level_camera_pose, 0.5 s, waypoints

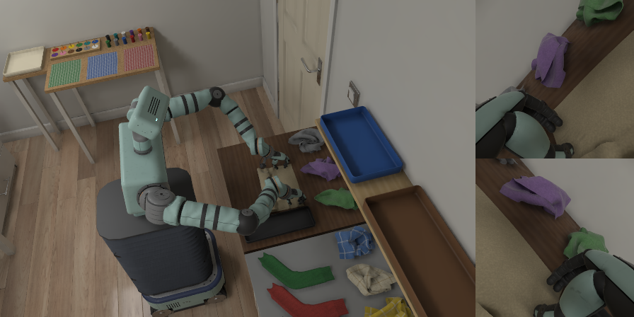R 124 1489 976, 0 100 0, 97 0 23, 28, tips 13 19 105, 18 59 105, 4 60 105. L 74 1490 1182, 3 100 1, -97 4 -22, 26, tips 13 -22 104, 18 -60 106, 4 -62 105. Base. Camera 2262, -7 76 64, 100 9 0
R531872494500600500597500523028t500500500i500500500m500500500 L518872546503600501403504478026t500500500i500500500m500500500 B500500500

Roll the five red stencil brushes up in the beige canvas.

R531872494500600500597500523029 L519873546503600501403504478035t499508501i500499500
